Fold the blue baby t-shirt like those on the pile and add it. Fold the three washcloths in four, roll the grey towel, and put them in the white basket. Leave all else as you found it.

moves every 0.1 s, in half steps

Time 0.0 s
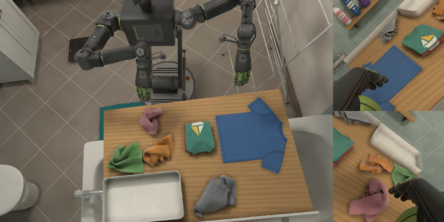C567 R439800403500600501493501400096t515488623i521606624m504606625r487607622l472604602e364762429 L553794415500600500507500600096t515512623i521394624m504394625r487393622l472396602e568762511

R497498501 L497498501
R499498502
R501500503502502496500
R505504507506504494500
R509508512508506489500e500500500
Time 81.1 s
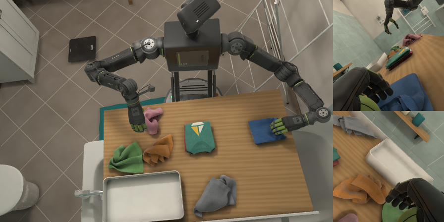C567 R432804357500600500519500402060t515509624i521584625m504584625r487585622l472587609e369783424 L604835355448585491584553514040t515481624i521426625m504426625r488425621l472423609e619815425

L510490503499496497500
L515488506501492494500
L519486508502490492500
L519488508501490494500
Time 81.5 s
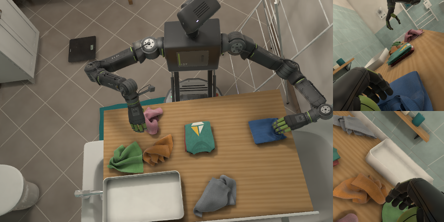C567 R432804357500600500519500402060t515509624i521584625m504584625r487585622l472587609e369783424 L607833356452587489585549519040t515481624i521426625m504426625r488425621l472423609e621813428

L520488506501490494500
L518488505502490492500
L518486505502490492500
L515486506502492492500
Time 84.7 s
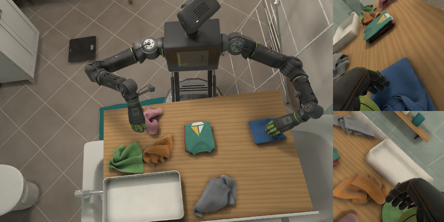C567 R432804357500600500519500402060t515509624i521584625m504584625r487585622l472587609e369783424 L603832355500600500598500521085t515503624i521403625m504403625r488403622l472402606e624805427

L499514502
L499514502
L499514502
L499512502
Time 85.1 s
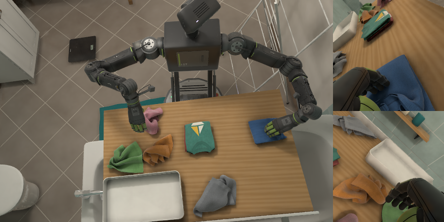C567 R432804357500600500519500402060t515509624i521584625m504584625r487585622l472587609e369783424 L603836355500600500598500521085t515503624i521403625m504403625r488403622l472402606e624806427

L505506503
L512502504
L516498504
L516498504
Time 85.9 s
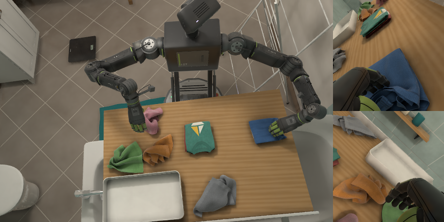C567 R432804357500600500519500402060t515509624i521584625m504584625r487585622l472587609e369783424 L610837355500600500598500521085t515503624i521403625m504403625r488403622l472402606e624805428

L514498503
L514498503
L513498505
L513498505
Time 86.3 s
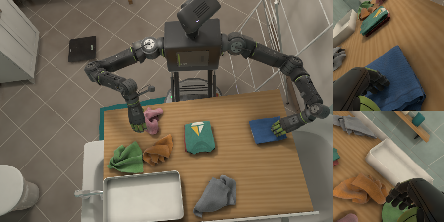C567 R432804357500600500519500402060t515509624i521584625m504584625r487585622l472587609e369783424 L613837356500600500598500521085t515503624i521403625m504403625r488403622l472402606e625805428

L516498504
L516498504
L514498503
L514498503
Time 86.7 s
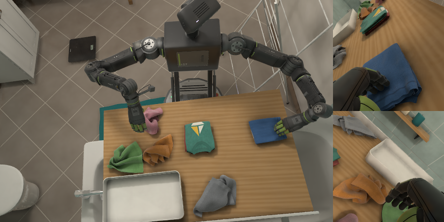C567 R432804357500600500519500402060t515509624i521584625m504584625r487585622l472587609e369783424 L616837356500600500598500521085t515503624i521403625m504403625r488403622l472402606e625804428

L513498505
L513498505
L514498503
L514498503
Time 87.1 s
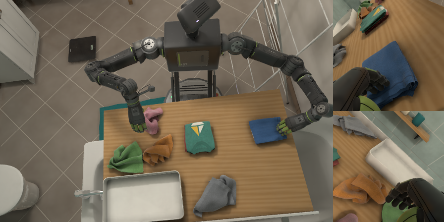C567 R432804357500600500519500402060t515509624i521584625m504584625r487585622l472587609e369783424 L620837357500600500598500521085t515503624i521403625m504403625r488403622l472402606e625804427

L514500503
L513500505
L507498504
hold
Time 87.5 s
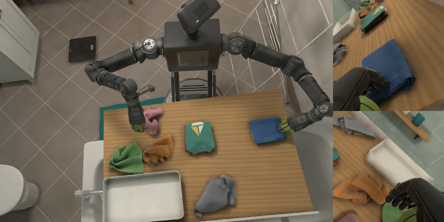C567 R432804357500600500519500402060t515509624i521584625m504584625r487585622l472587609e369783424 L622837357500600500598500521085t515503624i521403625m504403625r488403622l472402606e625803427

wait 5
L497496501
hold
hold
hold
L497488501t500488500i500512500m500512500r500511500l500510503
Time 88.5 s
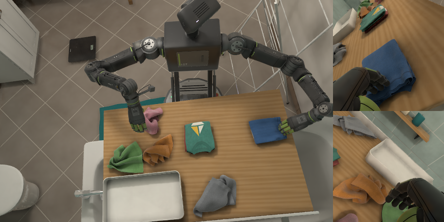C567 R432804357500600500519500402060t515509624i521584625m504584625r487585622l472587609e369783424 L622837357500600500598500521085t515503624i521403625m504403625r488403622l472402606e625803427

L496478500
L495474502t500488500i500511500m500512500r500511500l500508502
L493476501t500489500i500512500m500512500r500511500l500513501
L489476499t500489500i500511500m500511500r500511500l500506500
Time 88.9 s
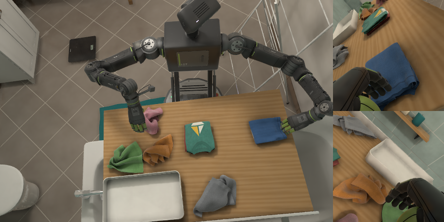C567 R432804357500600500519500402060t515509624i521584625m504584625r487585622l472587609e369783424 L621833357500600500598500521056t515489624i521418626m504418625r488417622l472415609e625802426

L485478499t500496500i500502500m500501500r500506500l500506500
L474482497t501483497i500508498m500504499r500504499l500503500
L462486498499502497500t500501500i500501500m500501500
L454488496500502496500t501488498i500509499m500506499r500501500
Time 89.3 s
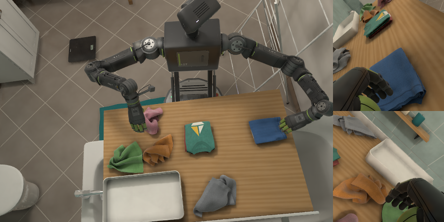C567 R432804357500600500519500402060t515509624i521584625m504584625r487585622l472587609e369783424 L616829356501600500598499520035t516476623i521427625m504425625r488425621l472423609e625802426

L452488497t499505501i500499501m500501501
L450490496501502498500
L448492495501504498500e496502495
L450492496499502497500e496502491
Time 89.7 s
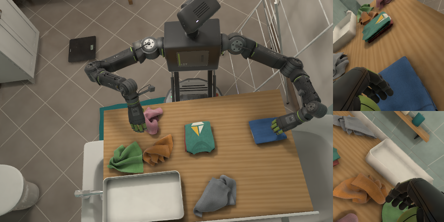C567 R432804357500600500519500402060t515509624i521584625m504584625r487585622l472587609e369783424 L605828355503600501598496518039t515480624i521427626m504426626r488425622l472423609e624803424

L452492497499502497500i500499500e494506490
L452498497500502496500
L452500497500500496500
L454504496500500496500
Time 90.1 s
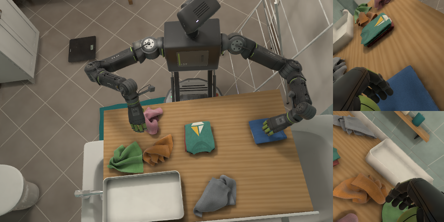C567 R432804357500600500519500402060t515509624i521584625m504584625r487585622l472587609e369783424 L596827353506600501598493517040t515481624i521426626m504425626r488425622l472423609e622805422

L456506497500502496500
L454506496500502496500
L454506496500500496500
L456506497500500496500
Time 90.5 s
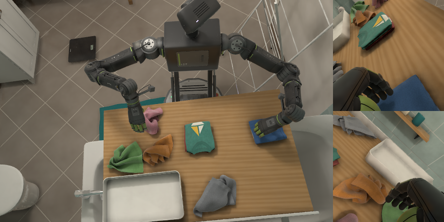C567 R432804357500600500519500402060t515509624i521584625m504584625r487585622l472587609e369783424 L585829352511599502598489517040t515481624i521426626m504425626r488425622l472423609e620807418

L456506497500502496500
L456506497500502496500
L459506496500500496500
L475504500
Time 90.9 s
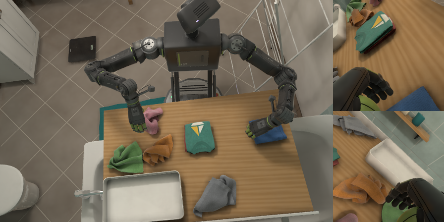C567 R432804357500600500519500402060t515509624i521584625m504584625r487585622l472587609e369783424 L576831351515599502598485516040t515481624i521426626m504425626r488425622l472423609e616810414

hold
L501498503
hold
hold
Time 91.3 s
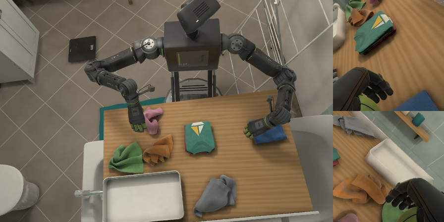C567 R432804357500600500519500402060t515509624i521584625m504584625r487585622l472587609e369783424 L575832351515599502598485516040t515481624i521426626m504425626r488425622l472423609e616810413

hold
hold
L502498501
hold
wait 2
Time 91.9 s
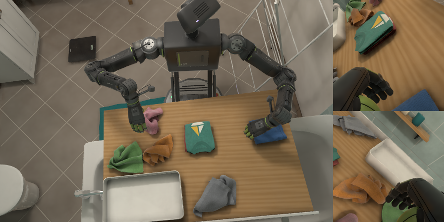C567 R432804357500600500519500402060t515509624i521584625m504584625r487585622l472587609e369783424 L575832351515599502598485516040t515481624i521426626m504425626r488425622l472423609e616810413

L498510504
L495522504
L495528504
L495526502
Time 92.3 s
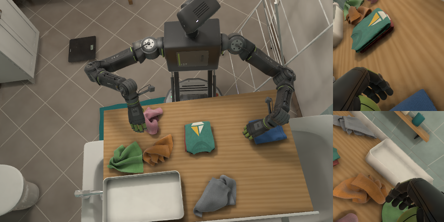C567 R432804357500600500519500402060t515509624i521584625m504584625r487585622l472587609e369783424 L574837351515599502598485516040t515481624i521426626m504425626r488425622l472423609e616812415

L496520503
L499512502
L501510503
L499512502
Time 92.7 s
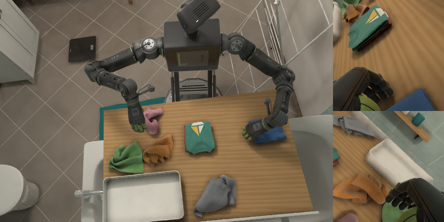C567 R432804357500600500519500402060t515509624i521584625m504584625r487585622l472587609e369783424 L574840351515599502598485516040t515481624i521426626m504425626r488425622l472423609e616813416

L499512502
L499510502
Lt501500500
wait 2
Lt501499500
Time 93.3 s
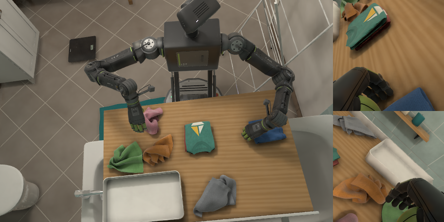C567 R432804357500600500519500402060t515509624i521584625m504584625r487585622l472587609e369783424 L574842351515599502598485516040t515481624i521426626m504425626r488425622l472423609e616814416

L501500503
L501502503
L501504503
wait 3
L504504502t501495500i500505500m500506500r500505500l500504500
L508504502t500495500
L510504503i500505500m500506500r500505500l500505500
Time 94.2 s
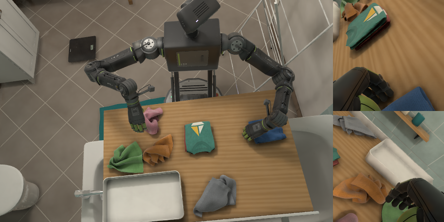C567 R432804357500600500519500402060t515509624i521584625m504584625r487585622l472587609e369783424 L574842351515599502598485516034t515479624i521429625m504430626r488429622l472426609e616814416

L507504504t500496500i500505500m500506500r500505500l500505500
L507504504t500496500i500505500m500506500r500505500l500505500
L507504504t501496500i500505500m500506500r500505500l501506500
L508506502t501496500i500505500m500506499r500506500l501506500
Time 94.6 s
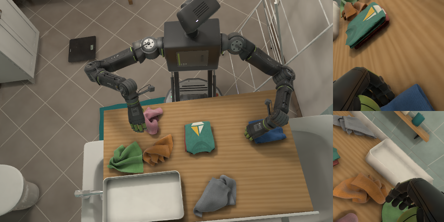C567 R432804357500600500519500402060t515509624i521584625m504584625r487585622l472587609e369783424 L576842351515599502598485516023t514474624i521435626m504437626r488434622l472432609e616813417

L508506502i500505500m500506500r500505500l500506500
L510506503t501497501i500506500m500506500r500506500l500505500
L510506503t500497501i500506500m500505500r500506500l500506500
L510506503t500496500i500506499m500507499r500506500l500506500
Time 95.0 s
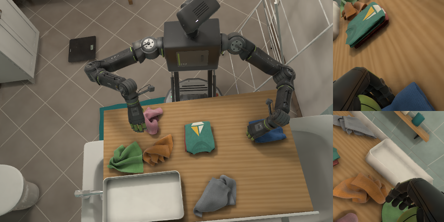C567 R432804358500600500519500402060t515509624i521584625m504584625r487585622l472587609e369783424 L577842351515599501598485516014t515470624i521440626m504442626r488440622l472439609e617813418

L510508503t500495500i500506500m500507499r500506500l500506500
Lt500495500i500506500m500507499r500506500l500506500
L505508503t501495500i500506500m500507499r500506499l500506500
Lt500499500i500508498m500507499r500506499l500506500
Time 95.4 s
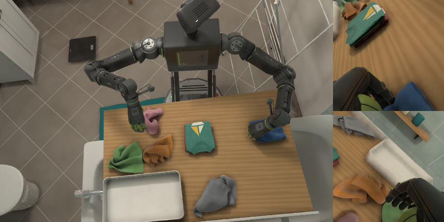C567 R432804358500600500519500402060t515509624i521584625m504584625r487585622l472587609e369783424 L578842352515599501598485516005t514467625i521446627m504447627r488449622l472447610e617813418

Lt501491498m500505498
Lt503475491i498515494m501508495
Lt505461482i497520490m501511493
Lt506459479i497522489m501513493r500501500
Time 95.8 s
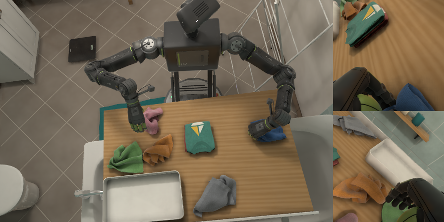C567 R432804358500600500519500402060t515509624i521584625m504584625r487585622l472587609e369783424 L578842352515599501598485516001t514465625i521450626m503449626r488452622l472451610e617813418

hold
Li497522489
hold
hold
Lt505460479
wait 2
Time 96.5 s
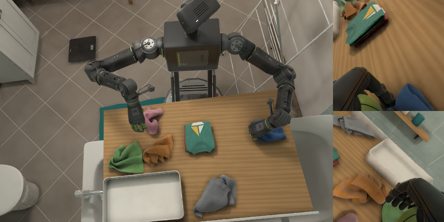C567 R432804358500600500519500402060t515509624i521584625m504584625r487585622l472587609e369783424 L578842352515599501598485516000t515464624i521450626m508448627r487452622l472451610e617813418

Lm497514492
hold
L504498502i497523489
L506486501501502503500t506460479m503514492
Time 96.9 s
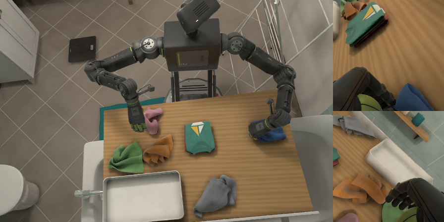C567 R432804358500600500519500402060t515509624i521584625m504584625r487585622l472587609e369783424 L578841352515599502598485516000t514463624i521449626m501449626r487452622l472451610e617813418

L509478500i497524488m504514493
L508472502501500503500
L508470502500498504500
L508468502
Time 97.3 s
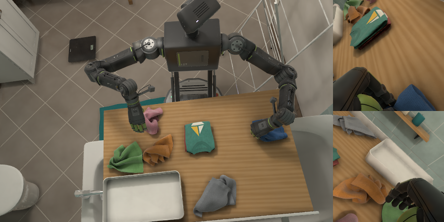C567 R432804357500600500519500402060t515509624i521584625m504584625r487585622l472587609e369783424 L580836352512599502598487516000t514463624i521450626m503449627r488453622l472451610e618811418

L510468503499500502500
L512470502499500502500
L514468503500500504500
L514468503
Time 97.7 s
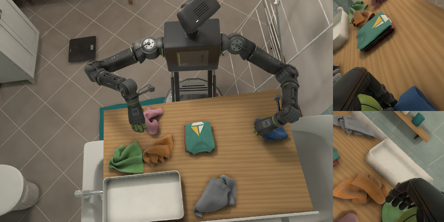C567 R432804357500600500519500402060t515509624i521584625m504584625r487585622l472587609e369783424 L582830352510599502598490516000t514463624i521450626m503449627r488453622l472451610e619808417

L514468503499500502500
L514468503498500504500
L510478503
L504492502m502515492
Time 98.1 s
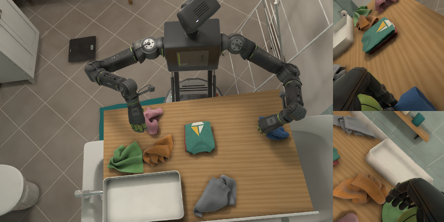C567 R432804357500600500519500402060t515509624i521584625m504584625r487585622l472587609e369783424 L585824352508600501598492516000t514463624i521450626m503449627r488453622l472451610e620806417

hold
L499498502
hold
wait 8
L505476503500498504500
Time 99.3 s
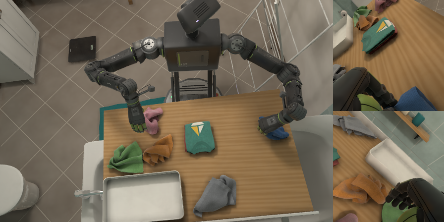C567 R432804357500600500519500402060t515509624i521584625m504584625r487585622l472587609e369783424 L585824352508600501598492516000t515463624i521450626m504449627r488453622l472451610e620806417

L510456503499496511500
L512448502498496512500
L512450502497496510500
L508450502497496510500e509474500
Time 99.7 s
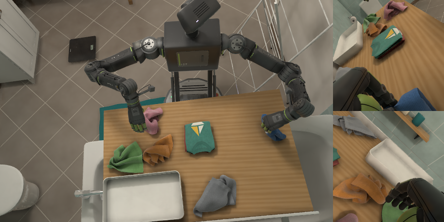C567 R432804357500600500519500402060t515509624i521584625m504584625r487585622l472587609e369783424 L587814352500600499598500519000t515463624i522450626m504449627r488453622l472451610e620803417

L504450502499496511500e510472503
L500452500499494511500e506478501
L496454500497490510500
L489454499497490510500
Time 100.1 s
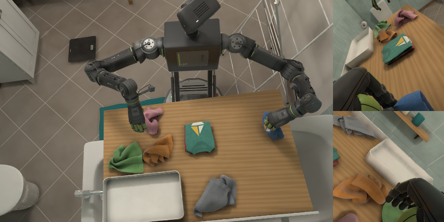C567 R432804357500600500519500402060t515509624i521584625m504584625r487585622l472587609e369783424 L588805352493600498597507523000t515463624i522450626m504449627r488453622l472451610e622798417

L485454499497490510500
L483456498497490510500
L483458498497490510500
L481460497497490510500
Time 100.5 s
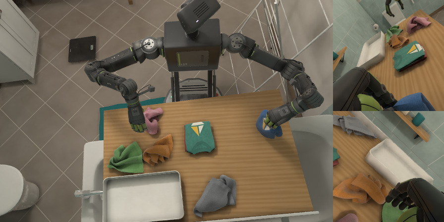C567 R432804357500600500519500402060t515509624i521584625m504584625r487585622l472587609e369783424 L584795351485599495594516531000t514463624i522450626m504449627r488453622l472451610e621797415

L477466497498490508500
L472472496497484505500
L467476494495478504500
L464480494495476504500
